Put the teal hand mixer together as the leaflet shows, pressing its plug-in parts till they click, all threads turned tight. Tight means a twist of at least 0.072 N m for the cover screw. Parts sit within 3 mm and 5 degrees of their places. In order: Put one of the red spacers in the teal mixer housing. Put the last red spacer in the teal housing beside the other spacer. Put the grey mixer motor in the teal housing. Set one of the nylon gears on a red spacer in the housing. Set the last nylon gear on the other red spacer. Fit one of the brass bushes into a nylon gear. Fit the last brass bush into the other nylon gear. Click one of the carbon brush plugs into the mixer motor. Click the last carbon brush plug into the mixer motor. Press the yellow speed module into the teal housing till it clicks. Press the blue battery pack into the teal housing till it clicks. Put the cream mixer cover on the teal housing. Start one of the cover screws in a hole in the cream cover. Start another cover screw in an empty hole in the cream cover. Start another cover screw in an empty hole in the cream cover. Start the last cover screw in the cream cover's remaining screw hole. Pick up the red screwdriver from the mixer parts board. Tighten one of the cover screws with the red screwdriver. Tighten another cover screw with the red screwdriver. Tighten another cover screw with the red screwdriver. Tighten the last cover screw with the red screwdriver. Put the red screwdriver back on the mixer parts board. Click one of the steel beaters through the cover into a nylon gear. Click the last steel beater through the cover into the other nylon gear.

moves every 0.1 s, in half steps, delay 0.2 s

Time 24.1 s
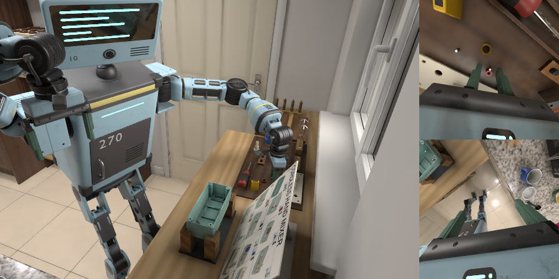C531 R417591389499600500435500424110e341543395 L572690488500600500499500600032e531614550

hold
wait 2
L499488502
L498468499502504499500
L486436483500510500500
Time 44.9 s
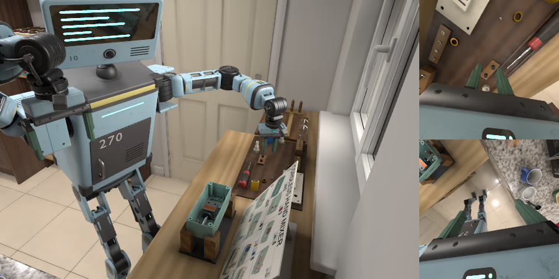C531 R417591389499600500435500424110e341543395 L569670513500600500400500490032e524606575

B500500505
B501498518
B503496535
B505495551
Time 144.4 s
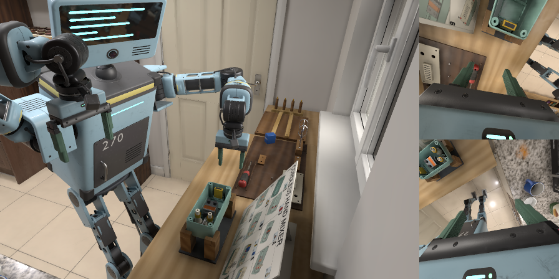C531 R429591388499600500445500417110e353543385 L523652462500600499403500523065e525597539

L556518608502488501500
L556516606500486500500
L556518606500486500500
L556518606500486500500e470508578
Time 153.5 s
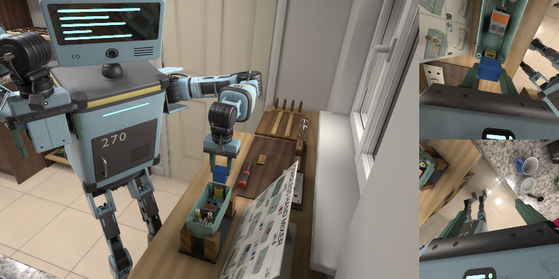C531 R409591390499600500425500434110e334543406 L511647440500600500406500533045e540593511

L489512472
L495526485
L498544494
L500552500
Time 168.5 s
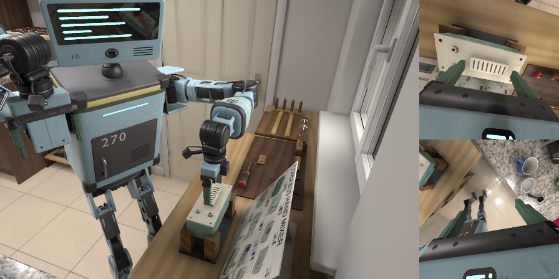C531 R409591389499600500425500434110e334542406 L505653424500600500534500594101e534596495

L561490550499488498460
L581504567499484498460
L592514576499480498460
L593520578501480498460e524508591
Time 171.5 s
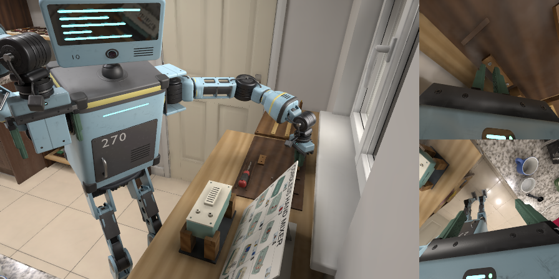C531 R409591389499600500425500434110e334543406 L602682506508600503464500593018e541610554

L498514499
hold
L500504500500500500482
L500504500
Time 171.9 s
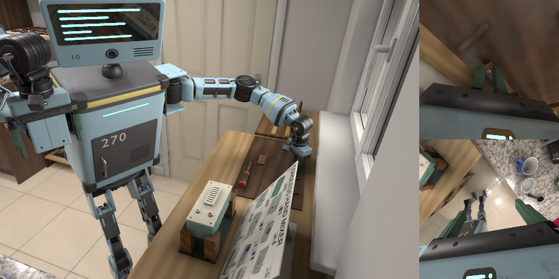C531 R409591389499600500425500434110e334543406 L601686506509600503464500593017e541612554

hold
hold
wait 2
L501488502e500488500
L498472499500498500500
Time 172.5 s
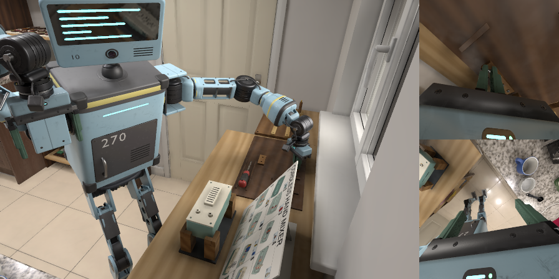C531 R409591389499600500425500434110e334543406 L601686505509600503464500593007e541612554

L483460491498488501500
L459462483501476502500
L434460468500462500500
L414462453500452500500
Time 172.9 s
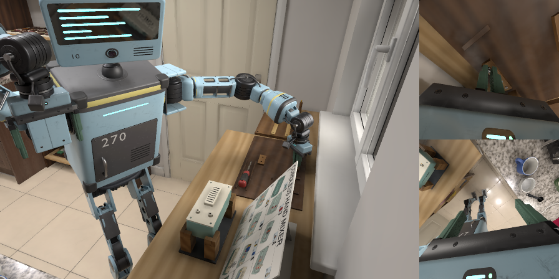C531 R409591389499600500425500434110e334542406 L599681505508600503460500592007e541609556

L408466445500448500500
L405468437500446500500
L408470432501446502500
L413470426501446502500e513484452
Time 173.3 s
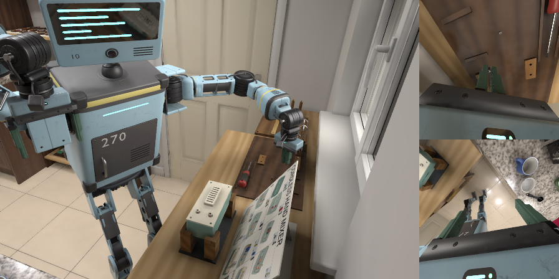C531 R409591390499600500425500434110e334542406 L582673495507600505433501574007e540607558

L415472421500446500500
L417474419500446500500
L419474414500446500500
L423476413500446500500
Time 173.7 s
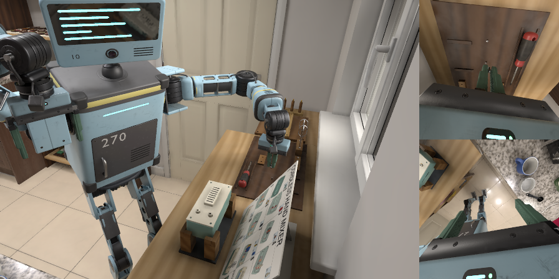C531 R409591389499600500425500434110e334543406 L565667482505600508411500546007e542604550

L427476412500446500500e501484416
L430476408500446500500e496480411
L431476406500446500500
L433478403500446500500
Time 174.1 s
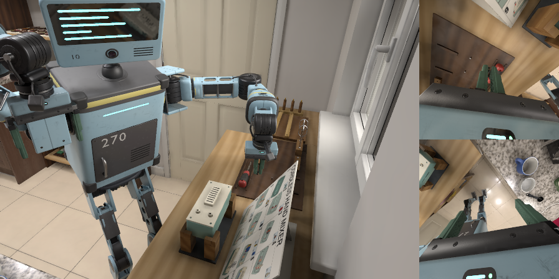C531 R409591389499600500425500434110e334543406 L546661460501600509400500502007e544602532

L435478403498446499500
L437478402498446499500
L439480402500446500500
L438480400500446500500e456484405
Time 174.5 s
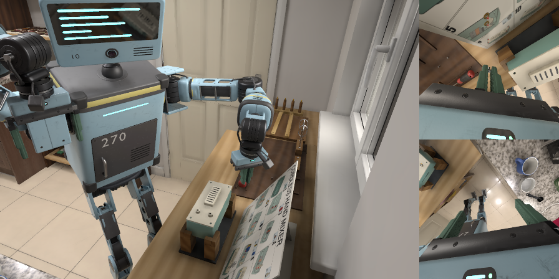C531 R409591389499600500425500434110e334542406 L532656439497600509408501462007e541599511

L438482400498446499500
L440482399498448499500
L439484404500448500500
L441488409500452500500
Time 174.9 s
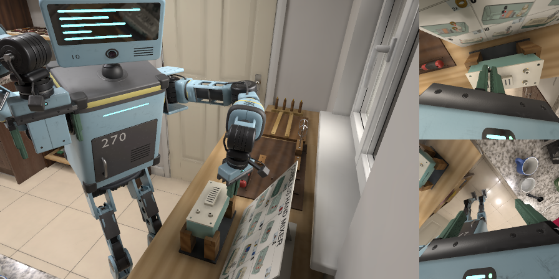C531 R409591389499600500425500434110e334543406 L520652420494600507427500431007e532596490

L453494429499462498500
L466498452498472499500
L483502478498486499500
L496502495500496500500
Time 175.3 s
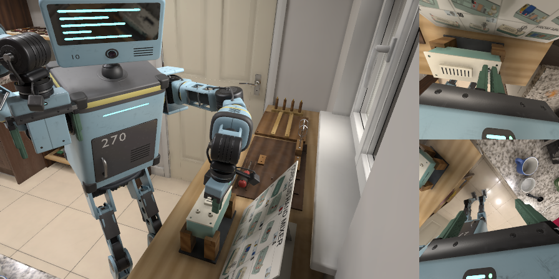C531 R409591389499600500425500434110e334543406 L506649398492600505460501408007e517596472

hold
hold
L500516500
L500530500498500501500
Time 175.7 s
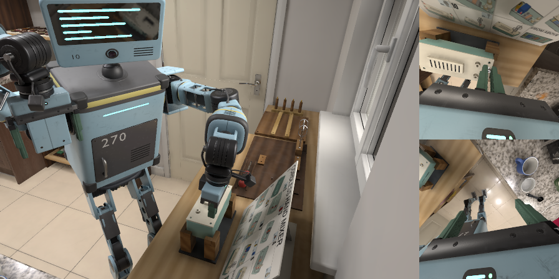C531 R409591390499600500425500434110e334543406 L504649395492600503466500406007e515596470

L500530500
L502518499
L500516500
L500516500
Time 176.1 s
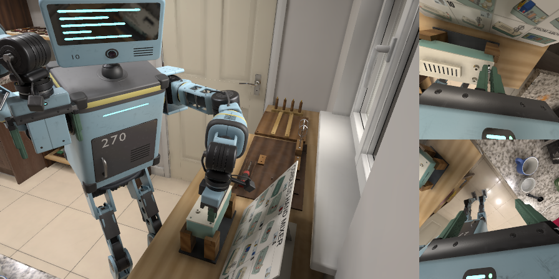C531 R409591389499600500425500434110e334543406 L504653395491600503466500406007e516598470

L500510500
hold
hold
L498504501
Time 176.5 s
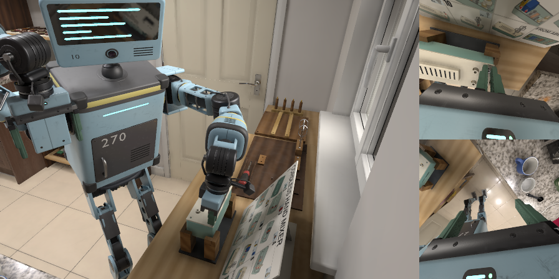C531 R409591390499600500425500434110e334543406 L504656395491600503466499406007e516600470

hold
hold
L498502499
L499504498
hold
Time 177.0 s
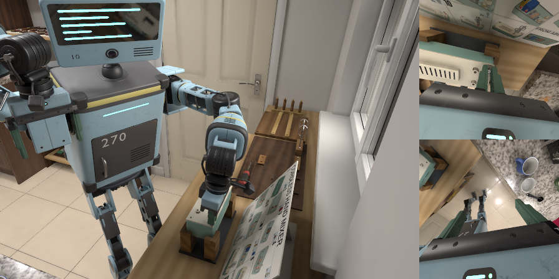C531 R409591389499600500425500434110e334543406 L504656395491600502466499406007e516600470

L502500499
hold
L504498501
hold
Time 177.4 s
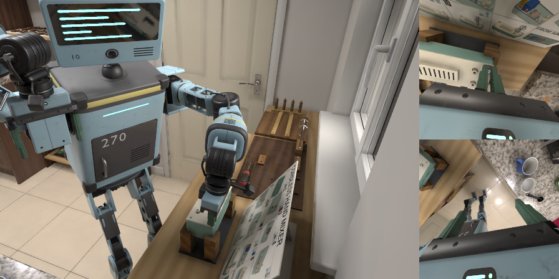C531 R409591389499600500425500434110e334543406 L504656395491600503466500406007e515600470

L501500502
hold
L499500502
hold
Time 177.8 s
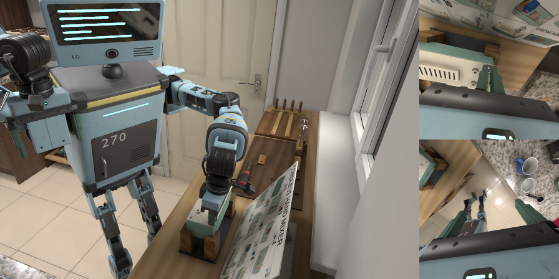C531 R409591389499600500425500434110e334543406 L504656395491600503466499406007e516600470

L498500501
hold
L498502501
L500502500
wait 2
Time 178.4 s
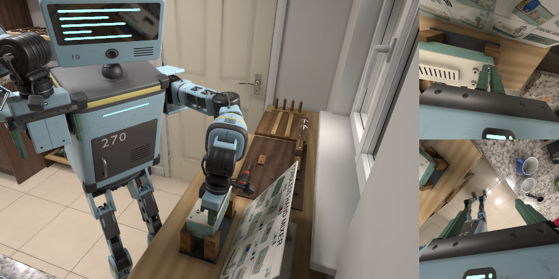C531 R409591389499600500425500434110e334543406 L504656395491600502466499406007e516600470

hold
L500502500
L499504498500508500500
L499506498500548500500
L498504499500590500500
L498504499500610500500
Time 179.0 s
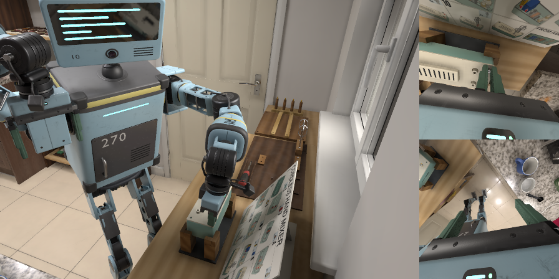C531 R409591389499600500425500434110e334543406 L504657395491600503464499407007e516600470

L498506499500614500500
L496506499500614500500
L496506501500614500500
L496506501501614502500
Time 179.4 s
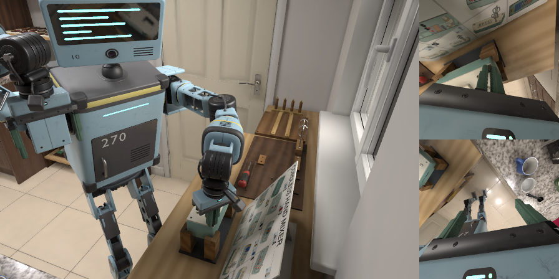C531 R409591389499600500425500434110e334543406 L503657394495600507415500448007e512601467

L496506501502614501500
L497506503502614501500
L499506502501614502500
L499506502501614502500
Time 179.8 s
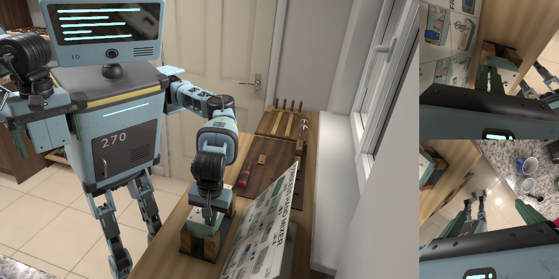C531 R409591389499600500425500434110e334543406 L503657394503600508405500531007e511601466

L499506502501614502500
L499506504501614502500
L499506504501612502500
L501506504502614501500
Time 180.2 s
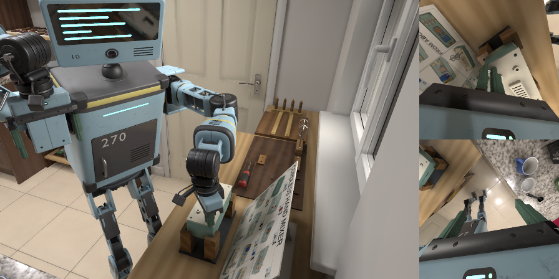C531 R409591390499600500425500434110e334543406 L502657395509600502472500596007e514600469

L501506504502614501500e517498516
L503506503502614501500
L503506503502614501500
L502506501501612502500
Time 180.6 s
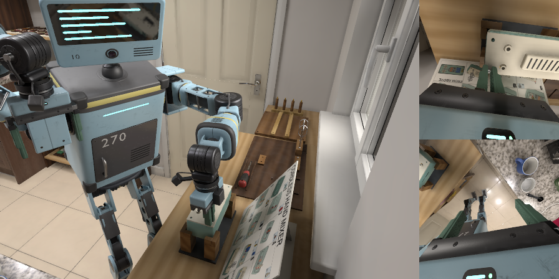C531 R409591390499600500425500434110e334543406 L502657396508600495554500584007e518600473

L502506501500604500500
L502506501500568500500
hold
L500506500502504499500
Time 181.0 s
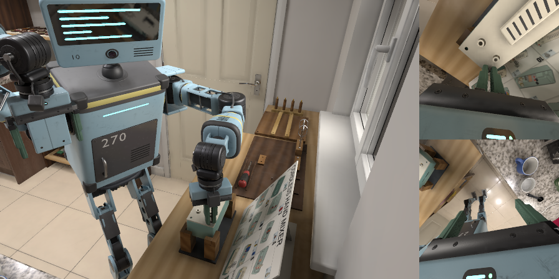C531 R409591390499600500425500434110e334543406 L503657396502600491597500526007e521602475

hold
hold
L500500500
L500496500
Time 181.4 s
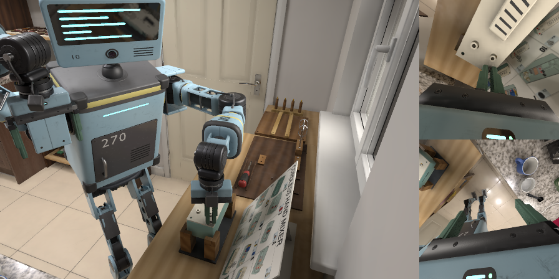C531 R409591390499600500425500434110e334543406 L503657396501600491600500505007e521602475

L500494500
hold
hold
L500496500
hold
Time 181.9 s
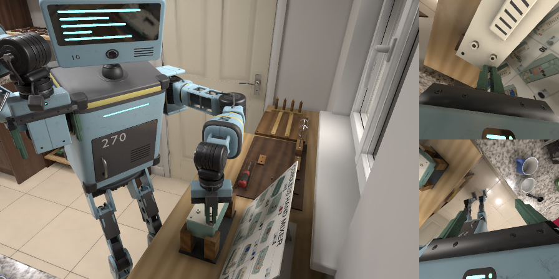C531 R409591389499600500425500434110e334543406 L503657396501600492600500505007e521602475

L500498500
L500502500
L500502500498500501510
L500502500500500500509
hold
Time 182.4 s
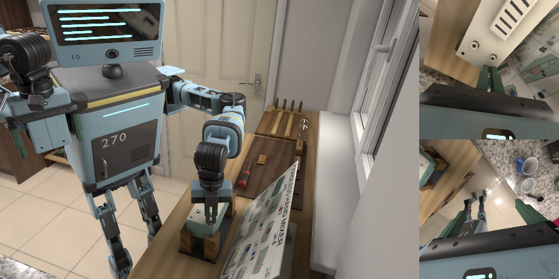C531 R409591389499600500425500434110e334543406 L503657396501600491600500505007e521602475

hold
hold
hold
L501494502
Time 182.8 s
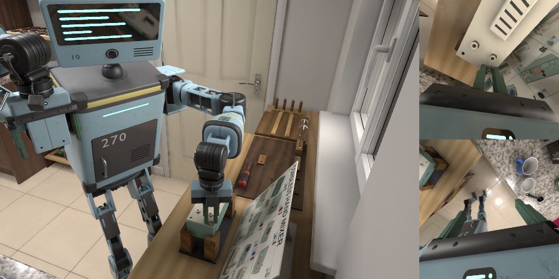C531 R409591389499600500425500434110e334543406 L503657396501600492600500505016e521602475

L503480503500496500500
L516474518500490500500
L536480541500480500500
L559492563500470500500
L575500580500464500500
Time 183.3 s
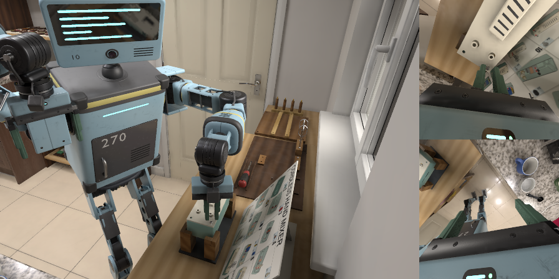C531 R409591389499600500425500434110e334543406 L504653398501600492600500509016e523600477

L579508589500460500500
L578512589500460500500
L577516587500460500500e540500590
L579518587500460500500
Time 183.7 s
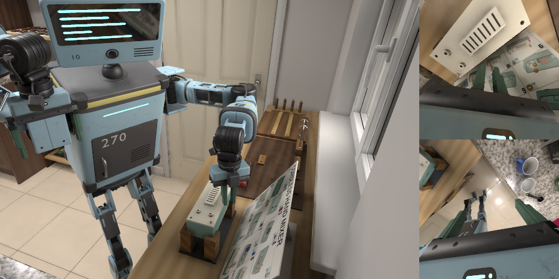C531 R409591389499600501425500434110e334543406 L519653414504600492594500534016e534599494

L579518587502460501500
L578522589502460501500
L577522587500460500500
L579522587500460500500
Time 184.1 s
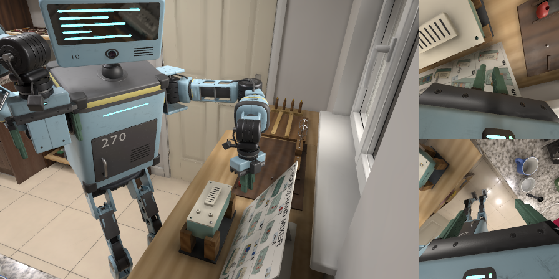C531 R409591389499600501425500434110e334543406 L536657433506600493579500561016e542601514

L579522587502460499500
L577524587502460499500e501504573
L577524587500460500500
L579522587500460500500
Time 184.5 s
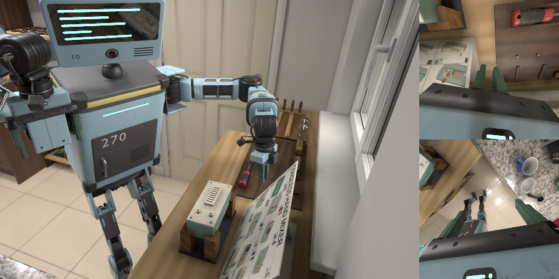C531 R409591390499600500425500434110e334543406 L553662453507600495557500582016e544604532

L577524587500460500500
L576526585500460500500
L576526585502460499500
L576526585501460498500
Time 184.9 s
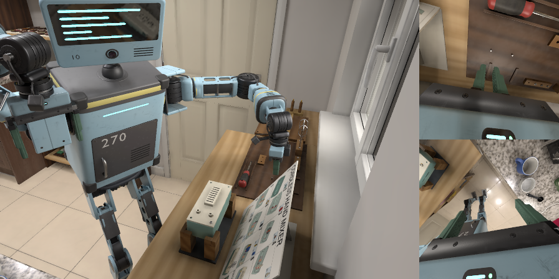C531 R409591389499600500425500434110e334543406 L570667472508600497529500596016e543606547

L576526585499460498500
L574528586500460500500e492502523
L574530586502460499500
L573530582501462498500
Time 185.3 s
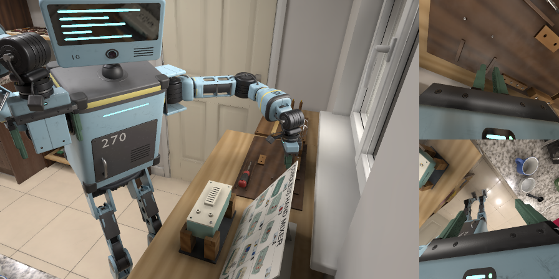C531 R409591389499600500425500434110e334543406 L586673491509600500499500600016e541608556

L562530571500466500500
L545522551500474500500
L528516529499484498500
L512508511
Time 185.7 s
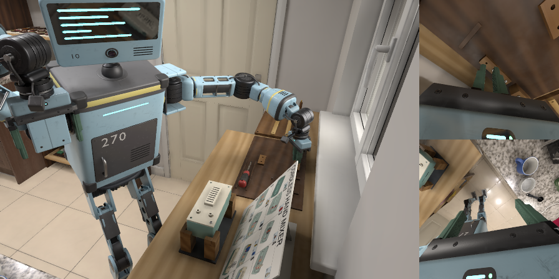C531 R409591389499600500425500434110e334542406 L602679509508600503471500596016e540610557

hold
hold
hold
L493510498
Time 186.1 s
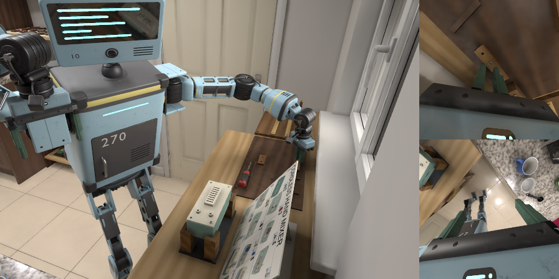C531 R409591389499600500425500434110e334542406 L605681513508600503464500593016e540611557

L487520498502500499500
L487524498
L493522498
L498514501
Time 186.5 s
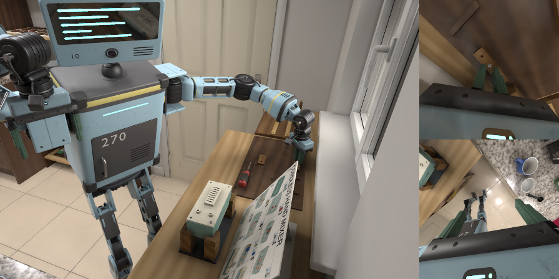C531 R409591389499600500425500434110e334542406 L604683513508600503464500593016e540611557

hold
L500504500500500500503
L500504500500500500484
hold
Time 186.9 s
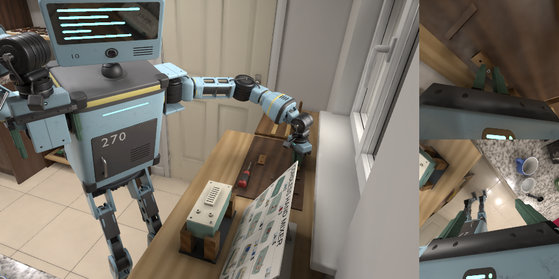C531 R409591389499600500425500434110e334542406 L603686512508600504464500593016e540612557

hold
hold
hold
hold
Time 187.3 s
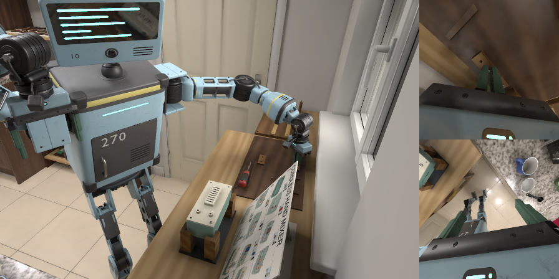C531 R409591389499600500425500434110e334542406 L603686512509600503464500593007e540612557

L501486502
L498470499
L483462484500490500500
L465466467500478500500
L446464446500468500500
L429462432501460502500e503482491
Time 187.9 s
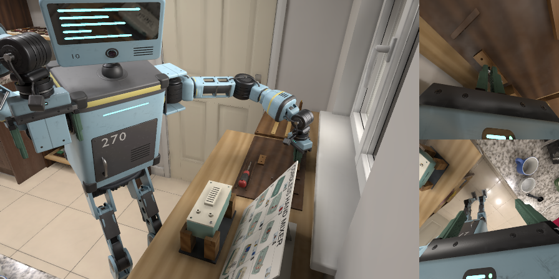C531 R409591390499600500425500434110e334542406 L602682512509600504463500593007e540610558

L421462426501456502500
L420462422500454500500
L420464422500452500500
L418466423500454500500
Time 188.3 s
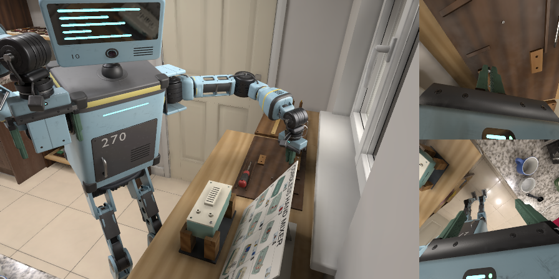C531 R409591389499600500425500434110e334542406 L587673497507600506437500578007e540607557

L417466421500454500500
L419466420501454502500e510482443
L419466420500452500500
L418468423500454500500
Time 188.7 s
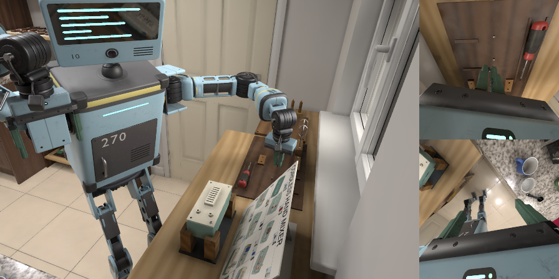C531 R409591389499600500425500434110e334542406 L569665480505600508414500551007e543605549

L417470421500454500500
L417470421498454501500
L417472421498454501500e496482424
L417472421500454500500e490478419
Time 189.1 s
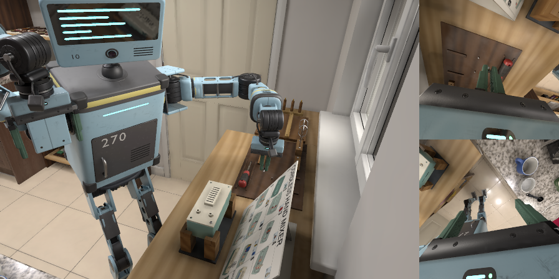C531 R409591390499600500425500434110e334542406 L552658462502600509402500519007e544602534

L417472419500452500500
L419472418500452500500
L417478419500454500500
L417478419500454500500
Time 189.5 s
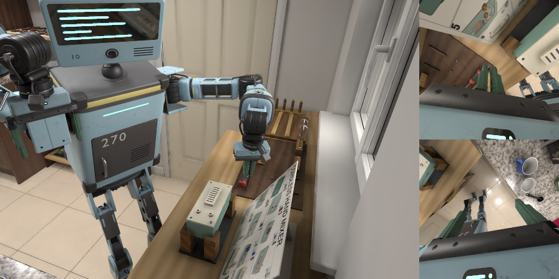C531 R409591389499600500425500434110e334542406 L534652445498600509401500484007e542598517

L417480419500454500500
L417480419498454499500e456480417
L417484419498454499500
L417488419498456501500
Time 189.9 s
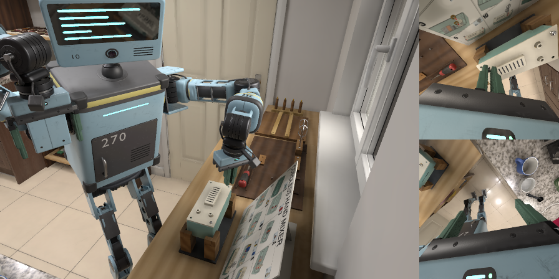C531 R409591389499600500425500434110e334542406 L515647427495600508413500451007e535596497

L417498421500456500500
L425508425499458498500
L446520446498468499500
L467528468498478501500
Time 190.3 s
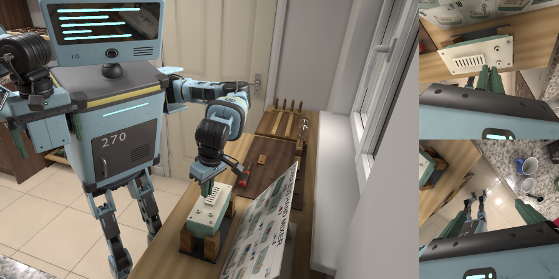C531 R409591389499600500425500434110e334542406 L499644411493600506432499427007e523593479

L488520487500488500500
L497508497500496500500
hold
hold
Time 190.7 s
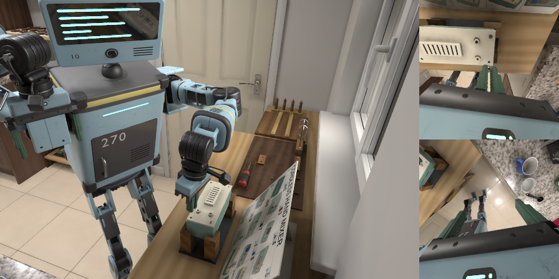C531 R409591389499600500425500434110e334542406 L489649400492600505450500414007e516595471

L502516501500498500500
L502532501
L502530501
L502518499
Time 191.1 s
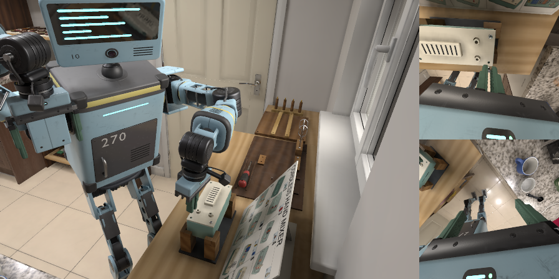C531 R409591389499600500425500434110e334542406 L489650400492600504450500413007e516596471

L500514500
L501516502
L501510502
hold
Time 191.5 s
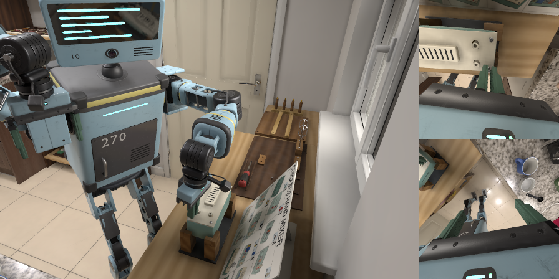C531 R409591389499600500425500434110e334542406 L489655400492600504451500413007e517599471

hold
L500504500
L500502500
hold
L499502498
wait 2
